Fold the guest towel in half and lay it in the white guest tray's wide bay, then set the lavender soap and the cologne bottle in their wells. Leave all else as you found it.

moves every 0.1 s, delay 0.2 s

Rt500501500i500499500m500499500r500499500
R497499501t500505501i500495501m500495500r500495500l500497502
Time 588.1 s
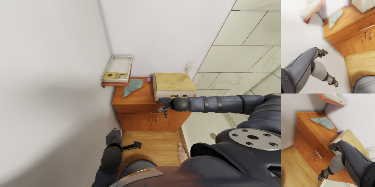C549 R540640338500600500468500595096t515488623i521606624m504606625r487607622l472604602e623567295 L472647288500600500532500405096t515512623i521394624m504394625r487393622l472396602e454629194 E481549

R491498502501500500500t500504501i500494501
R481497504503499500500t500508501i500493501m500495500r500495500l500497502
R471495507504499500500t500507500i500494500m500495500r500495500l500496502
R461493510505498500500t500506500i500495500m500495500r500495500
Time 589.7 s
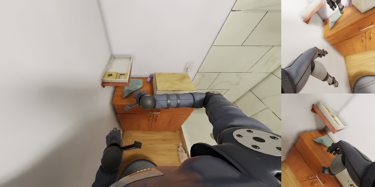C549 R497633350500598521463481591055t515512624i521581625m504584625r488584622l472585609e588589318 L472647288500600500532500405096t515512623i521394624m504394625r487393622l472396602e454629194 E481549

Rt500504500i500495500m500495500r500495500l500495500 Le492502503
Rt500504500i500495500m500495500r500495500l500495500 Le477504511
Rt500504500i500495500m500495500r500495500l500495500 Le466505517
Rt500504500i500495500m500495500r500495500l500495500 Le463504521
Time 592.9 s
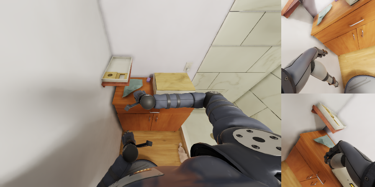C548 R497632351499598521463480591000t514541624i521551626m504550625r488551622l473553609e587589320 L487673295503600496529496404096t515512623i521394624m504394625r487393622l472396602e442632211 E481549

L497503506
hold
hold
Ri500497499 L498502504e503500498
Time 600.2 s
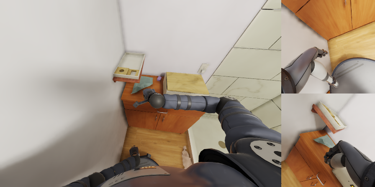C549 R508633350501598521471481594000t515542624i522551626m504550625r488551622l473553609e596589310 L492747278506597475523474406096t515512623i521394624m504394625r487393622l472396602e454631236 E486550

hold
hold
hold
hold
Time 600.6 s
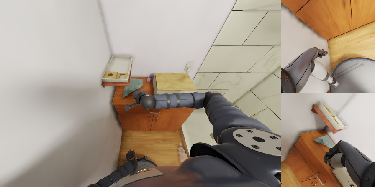C549 R497633350500598521462481591000t515542624i522551626m504550625r488551622l473553609e588589318 L488747277508597476531474408096t515512623i521394624m504394625r487393622l472396602e454631232 E481549

hold
B500500497
B500500487
B500500473
B500500458
R502500500 L501500500 B500500446
B500500436
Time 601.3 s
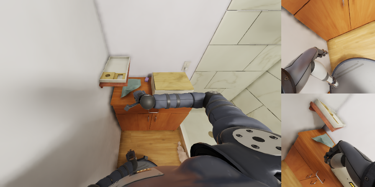C549 R497633350500598521462481591000t515542624i522551626m504550625r488551622l473553609e589589318 L488747277508597476531474408096t515512623i521394624m504394625r487393622l472396602e454631232 E481549

L501500500 B500500430
B500500427
B500500428
B500500431
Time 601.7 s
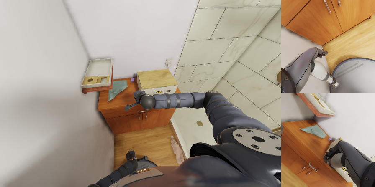C549 R497633350500598521462481591000t515542624i522551626m504550625r488551622l473553609e589589318 L488747276508597476531474408096t515512623i521394624m504394625r487393622l472396602e454631232 E481549

B500500438
B500500448
B500500460
B500500474
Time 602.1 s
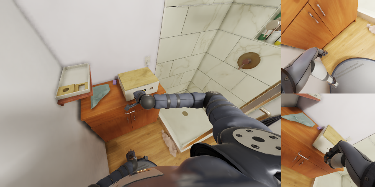C549 R497633350500598521462481591000t515542624i522551626m504550625r488551622l473553609e588589318 L488747277508597476531474408096t515512623i521394624m504394625r487393622l472396602e454631232 E481549

B501500488
R498500500 L499500499 B506500498
R498500500 B517500501
B531500501
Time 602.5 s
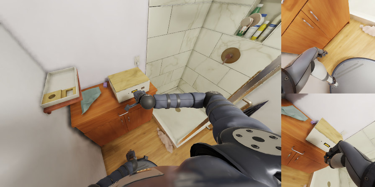C549 R497633350499598521462481591000t515542624i522551626m504550625r488551622l473553609e588589318 L488747277508597476531474408096t515512623i521394624m504394625r487393622l472396602e454631232 E481549

L499501503 B543500501
Ri499497499 B552500501
B559500500
B563500500
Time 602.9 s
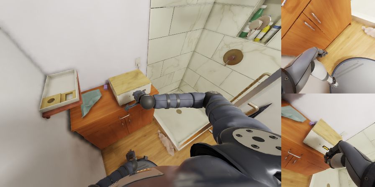C548 R497633350499598521462480591000t515542624i522551626m504550625r488551622l473553609e588589319 L488747277508597476531475408096t515512623i521394624m504394625r487393622l472396602e454631233 E481549

B563500500
B560500500
B554500500
B545500500
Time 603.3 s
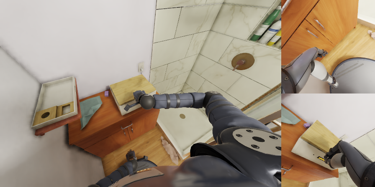C549 R497633350500598521462481591000t514542624i521551626m504550625r488551622l473553609e588589318 L488747276508597476531474408096t515512623i521394624m504394625r487393622l472396602e454631232 E481549

B534500500
B521500500
B508500502
B502500509
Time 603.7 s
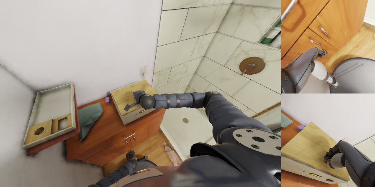C549 R497633349500598520462481591000t514542624i521551626m504550625r488551622l473553609e589589316 L488747276508597475531474409096t515512623i521394624m504394625r487393622l472396602e454631231 E481549

B504500522
B508500537
R497502503 B512501550
R496502503 L498501502 B514501560
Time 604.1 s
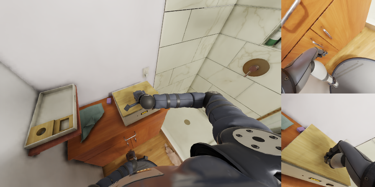C548 R497633350499598521462480591000t514542624i521551626m504550625r488551622l473553609e588589319 L487747277508597476531475408096t515512623i521394624m504394625r487393622l472396602e453631233 E481549

B516501567
B516501571
B517501573
B516501572
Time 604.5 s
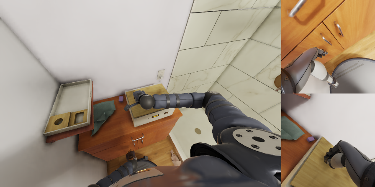C549 R497633349500598520462481591000t514542624i521551626m504550625r488551622l473553609e588589317 L488747276508597475531474408096t515512623i521394624m504394625r487393622l472396602e454631231 E481549

B516501567
B514501559
B511501548
Ri500497499 B508501535
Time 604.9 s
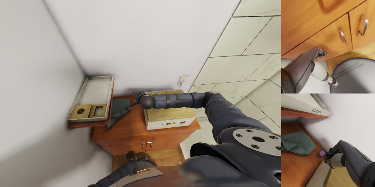C549 R497633350500598521462481591000t514542624i521551626m504550625r488551622l473553609e588589318 L488747276508597476531474408096t515512623i521394624m504394625r487393622l472396602e454631232 E481549

B505500521
R502499499
R503500500
hold
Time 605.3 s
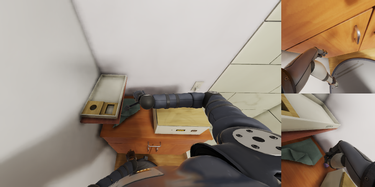C549 R497633350500598521462481591000t515542624i521551626m504550625r488551622l473553609e588589318 L488747276508597476531474408096t515512623i521394624m504394625r487393622l472396602e454631232 E481549

hold
L500500500
hold
hold
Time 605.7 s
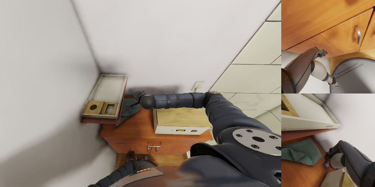C549 R497633350500598521462481591000t515542624i521551626m504550625r488551622l473553609e588589318 L488747277508597476531474408096t515512623i521394624m504394625r487393622l472396602e454631232 E481549

hold
R500506500
R499513501
R497525503501499500500
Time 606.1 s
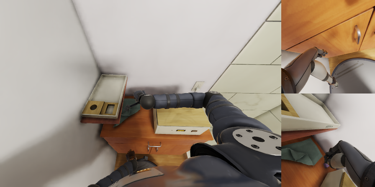C549 R497633350500598521462481591000t515542624i521551626m504550625r488551622l473553609e588589318 L488747276508597476531474408096t515512623i521394624m504394625r487393622l472396602e454631232 E481549

R495534505
R492543507502499501500e491516494
R488547509503498502500e487518494
R482547510504497502500e481520493
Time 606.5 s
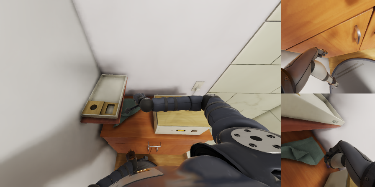C549 R496643351500598521462480590000t515542624i521551626m504550625r488551622l473553609e587593316 L488747276508597476531474408096t515512623i521394624m504394625r487393622l472396602e454631232 E481549

R476543512504496503500e476520494
R468533513503496505500e471517497
R461524513502495506500e468514499
R457515511500495507500e465511501
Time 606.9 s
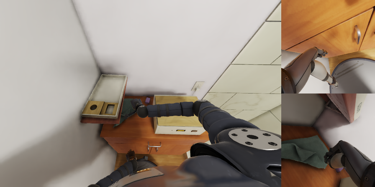C549 R489663356496596526459475588000t515542624i521551626m504550625r488551622l473553609e579601313 L488747276508597476531474408096t515512623i521394624m504394625r487393622l472396602e454631232 E481549

R456510506498496506500e465508501
R462509500495498504500e467505501
R472511495492499502500e473502501
R486513491491500500500
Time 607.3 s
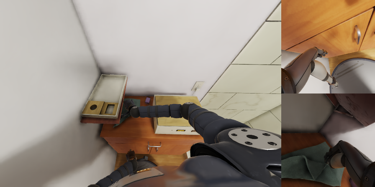C549 R471671360486596525455471585000t515542624i521551626m504550625r488551622l473553609e565606313 L488747276508597476531474408096t515512623i521394624m504394625r487393622l472396602e454631232 E481549

R498512489491501499500
R508509485492502499500
R514506482495503499500
R517503478498503499500i499495499r500498500l500499500
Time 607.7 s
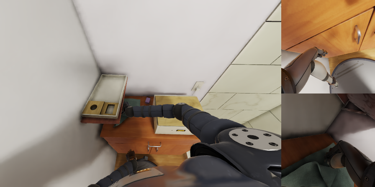C549 R464676356485598513455482588000t515542624i521551626m504550625r488551622l473553609e557607313 L488747276508597476531474408096t515512623i521394624m504394625r487393622l472396602e454631232 E481549

R518500477499503500500t502516494i498487495m501496498r500496500l500496500e519504494
R519500477500503500500t504528486i497480491m501492496e519503494
R519500478500503500500t506535481i498477489m501490495
R518500477500503500500i498478489
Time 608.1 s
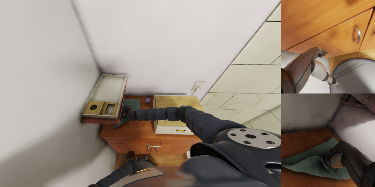C549 R470678347486599509459486590000t514542624i521550625m504549625r488549622l472552609e564609311 L488747277508597476531474408096t515512623i521394624m504394625r487393622l472396602e454631232 E481549

R518499477500503500500
R518499477500503500500m501489494
R518499477500503500500
R519498476500502499500e517501492
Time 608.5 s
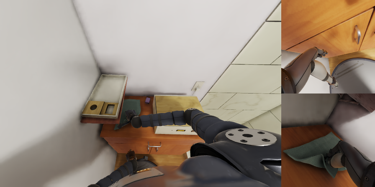C549 R478678338487599510463486592000t513546623i521548625m504549625r488547622l472549609e572611307 L488747276508597476531474408096t515512623i521394624m504394625r487393622l472396602e454631232 E481549

R520495475501502499500t507531482m503490495e518499493
R519490475502502499500
R518486476503502498500
R515484480505502497500t503494502i500501500m502501500r500502500l500501500
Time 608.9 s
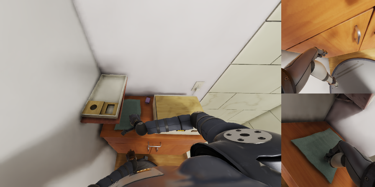C549 R486676327487599511467485593000t512547622i521548625m502548625r488547622l472549609e579611302 L488747276508597476531474408096t515512623i521394624m504394625r487393622l472396602e454631232 E481549

R511483485505502497500i500503501m502502500r500504500l500504500
R506486491504502497500t502495502i500503501
R503491495503501498500t502508497i500495498m500498499
Rt501502499i500498499m500499499
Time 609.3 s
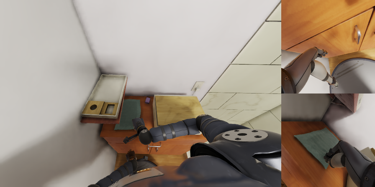C549 R493669319491598517469481593000t513544623i522550626m503550626r488548622l473550609e584612299 L488747277508597476531474408096t515512623i521394624m504394625r487393622l472396602e454631232 E481549

R500499499500500499500t501500499
Rt501500500
Rm500499500
R500500501i500499500m500500501r500501500
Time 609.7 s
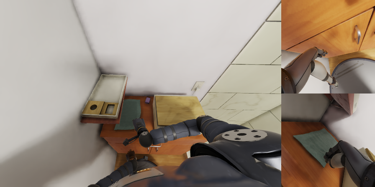C549 R494667317493598520470479593000t513544623i522551626m503551625r488550622l472553609e584613298 L488747276508597476531474408096t515512623i521394624m504394625r487393622l472396602e454631232 E481549

R500502506501501500500t501493501i501506501m500507501r499508501l499507501
R500504512502501500500t500479501i502519502m499517501r499517501l498516502e497498505
R497505522503501500500t501472501i500526501m499526501r500526500l500525500e495496508
R496505532504502499500t500475500i500521500m500519500r501519499l500519500e492496509
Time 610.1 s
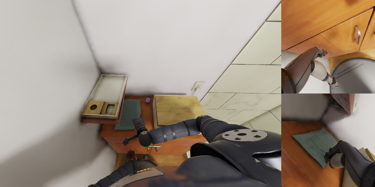C549 R494667319494598521470478593000t514541623i523553626m503554626r487555622l472556610e584613298 L488747277508597476531474408096t515512623i521394624m504394625r487393622l472396602e454631232 E481549

R494504541505503499500i498514499m501514499l501510499e489497510
R491501546505503500500t500494500i499506499r500506499l501507499e487497512
R489499548504503500500i499503499e484496513
R487500546503504500500t501501501i499500499e481496512
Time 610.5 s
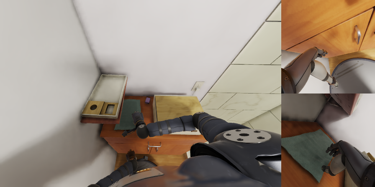C549 R492669334496596527473473592049t514514624i522579627m503577626r488576622l472578610e581611302 L488747277508597476531474408096t515512623i521394624m504394625r487393622l472396602e454631232 E481549

R486503538500505501500t501501500e479498510
R486506528497505502500
R486508517493506503500
R486510509489507503500
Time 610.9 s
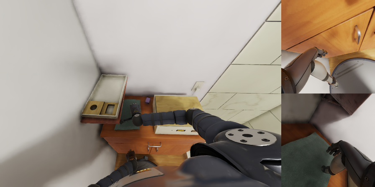C549 R487670352497596529479471593051t515514625i521579626m504580626r487580621l472582609e573610307 L488747276508597476531474408096t515512623i521394624m504394625r487393622l472396602e454631232 E481549

R486510505487508504500
R487510503487508505500
R489510501489506505500
R491509501491504504500
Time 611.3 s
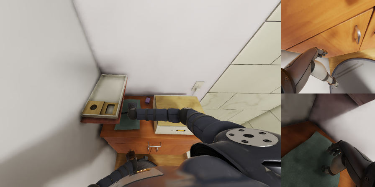C549 R480675356493599513491486599050t515514624i521579626m504580626r487580621l472582609e564611309 L488747276508597476531474408096t515512623i521394624m504394625r487393622l472396602e454631232 E481549

R493508501493503502500
R494506501496502502500
R496504500498502501500
R498504500
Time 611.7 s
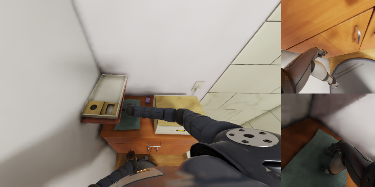C549 R476679356489599501497499600050t515514624i521579626m504580626r487580621l472582609e559612308 L488747276508597476531474408096t515512623i521394624m504394625r487393622l472396602e454631232 E481549

R499503499499500500500
R499503499
Rm501501500
hold
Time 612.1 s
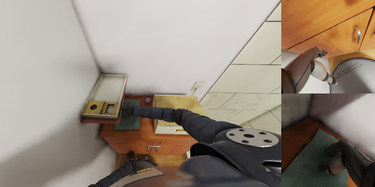C549 R476679357488599500499499600050t515514624i521579626m504579625r487580621l472582609e557612309 L488747277508597476531474408096t515512623i521394624m504394625r487393622l472396602e454631232 E481549

Rt501504501i500496500m501497501r500496500l500497500
Rt500505500i500495500m500496501r500495500l500496500
Ri500495500l500496500
Rt500505500i500494500m500495501r500495500l500496500
Rt500504500i500494500m500495500r500495500l500496500
Rt500504500i500494500m500495500l500496500
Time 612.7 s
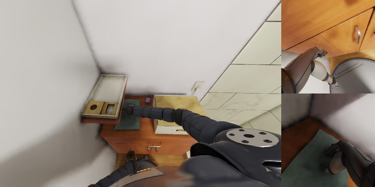C549 R475679357488599500498499600044t515517624i521575626m504577625r487576621l472579609e557612309 L488747277508597476531474408096t515512623i521394624m504394625r487393622l472396602e454631232 E481549

Rt500505500i500494500m500495500r500496500l500496500
Rt500505500i500494500m500495500r500496500l500496500
Rt500505500i500494500r500496500l500495500
Rt500505500i500493500m500496501r500496500l500495500
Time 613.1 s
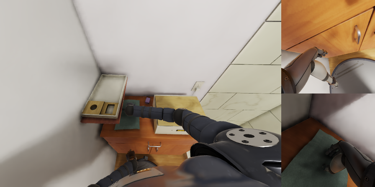C549 R475679357488599500498499600035t515521625i521569626m504572625r487571621l472574609e557612309 L488747277508597476531474408096t515512623i521394624m504394625r487393622l472396602e454631232 E481549

Rt500506500i500493500m500496501r500496500l500495500
Rt500506499i500493499m500496500r500496500l500495500
Rt500506499i500492499m500495500r500496500l500494500
Rt500506499i500493499m500495500r500496500l500494500
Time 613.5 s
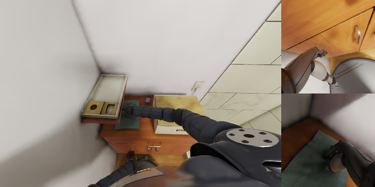C549 R475679357488599500498500600024t515526625i521561626m504567625r487566621l472568609e557612309 L488747277508597476531474408096t515512623i521394624m504394625r487393622l472396602e454631232 E481549

Rt500504500i500495500r500496500l500494500
Rt500504500i500495500m500496500r500496500l500494500
Rt500504501i500495500m500496501r500496500l501494500
Rt500505500i500495499r500496500l501494500
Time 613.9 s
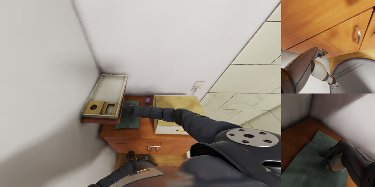C549 R475679357488599500498500600011t515531624i521553625m504562625r487560621l472561609e557612309 L488747277508597476531474408096t515512623i521394624m504394625r487393622l472396602e454631232 E481549

Rt500506500i500495499m500496501r500496500l500494500
Rt500505499m500495500r500496500l500494500
Rt500510497i499495498m500498499r500493500
Rt502525491i498487495m500494497r500492500
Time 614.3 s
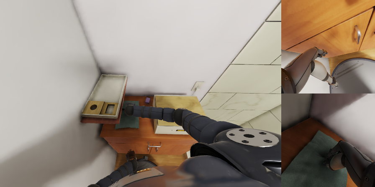C549 R475679357488599500498500600007t515532625i521550626m504559626r487556621l472554610e557612309 L488747277508597476531474408096t515512623i521394624m504394625r487393622l472396602e454631232 E481549

Rt504537483i497480490m500491495r500494500
Rt505540479i497477488m500490495
Rt505539480
hold
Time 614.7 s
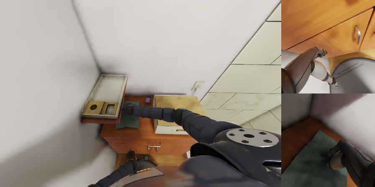C549 R475679356488599500498500600002t515535625i521551626m504554624r487548622l472549610e557612309 L488747277508597476531474408096t515512623i521394624m504394625r487393622l472396602e454631232 E481549

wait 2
Ri496476488
R504502501500499499500
R508501502500497498500
R512501504501493497500
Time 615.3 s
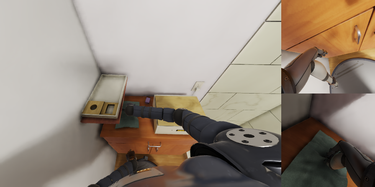C549 R475679356488599500498500600001t516537624i522551626m504553623r487547622l472549610e557612309 L488747277508597476531474408096t515512623i521394624m504394625r487393622l472396602e454631232 E481549

R515502507502489496500e515491508
R514502509502486495500m501493497
R512503510502484494500
R509503511502483493500
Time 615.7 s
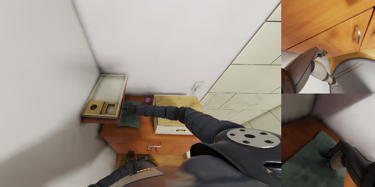C549 R480679358492600500486499599000t516537624i523552626m504553623r487547622l472549610e561610310 L488747277508597476531474408096t515512623i521394624m504394625r487393622l472396602e454631232 E481549

R508501511503482494500
R507499510503482495500
R507496509502482495500
R505490509502482496500t504537480
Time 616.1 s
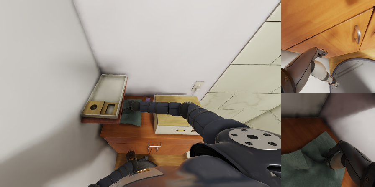C549 R484679363500600503462497592000t516537624i523552626m505554624r487547622l472549610e565605314 L488747277508597476531474408096t515512623i521394624m504394625r487393622l472396602e454631232 E481549

R504485508502482497500e511480513
R503479506502482498500e513476515
R504474505501482498500
R505469504500482499500
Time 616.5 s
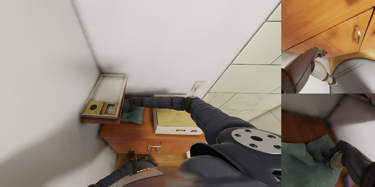C549 R486674366505600506438498579000t517538624i523552626m505553624r487547622l472549610e569599319 L488747276508597476531474408096t515512623i521394624m504394625r487393622l472396602e454631232 E481549

R505464504499481499500
R505459503499481500500
R506455502498482500500
R506454501498483500500
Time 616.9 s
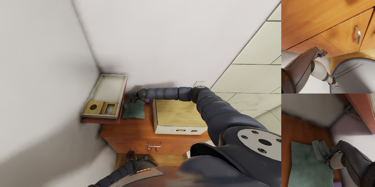C549 R487660368504600508419499559000t517538624i523552626m505553623r487547622l472549610e576586324 L488747276508597476531474408096t515512623i521394624m504394625r487393622l472396602e454631232 E481549

R506452501498483501500
R507452500497482501500
R507451500497482501500e511473502
R507452499498483502500i495474487
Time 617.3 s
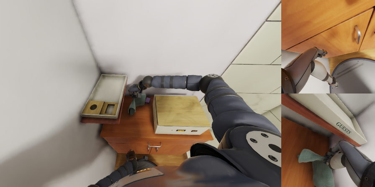C549 R490640369501600507407499536000t517538624i523552626m505553623r487547622l472549610e583572328 L488747276508597476531474408096t515512623i521394624m504394625r487393622l472396602e454631232 E481549

R508453499498483502500
R509455498498482502500
R508457499498482503500
R507463499498484504500
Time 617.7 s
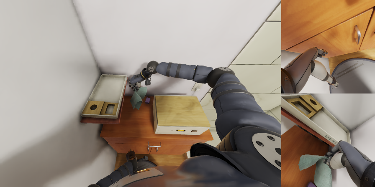C549 R493619368497600504401497511000t517538624i523553626m505552623r487547622l472549610e587563328 L488747276508597476531474408096t515512623i521394624m504394625r487393622l472396602e454631232 E481549

R507471499498486503500
R505481499499490502500
R503488500499494501500
R501494500499497501500
